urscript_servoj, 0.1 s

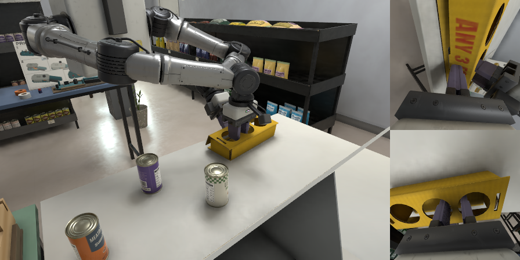R joints 82 -5 -100 49 -87 80 59, 604 73 48, -6 0 -100, -8 -100 0, 24. L joints 59 39 -83 115 -159 65 157, 539 106 40, 69 -22 -69, 66 -21 72, 0. Torso joints 284. Base. Camera 999 -463 411, -66 60 -46, 69 72 -6
servoj([1.4356, -0.0900, -1.7401, 0.8576, -1.5184, 1.4003, 1.0251]) # right
rq_move(189) # right
servoj([1.0257, 0.6890, -1.4504, 2.0044, -2.7708, 1.1378, 2.7399]) # left
rq_move(255) # left
set_torso([0.284])
set_base([0.000, 0.000, 0.0000])

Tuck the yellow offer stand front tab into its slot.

servoj([1.4350, -0.0904, -1.7345, 0.8595, -1.5066, 1.4115, 1.0214]) # right
rq_move(255) # right
servoj([1.0242, 0.6780, -1.4498, 1.9699, -2.7641, 1.1168, 2.7282]) # left
set_base([0.000, 0.000, -0.0001])
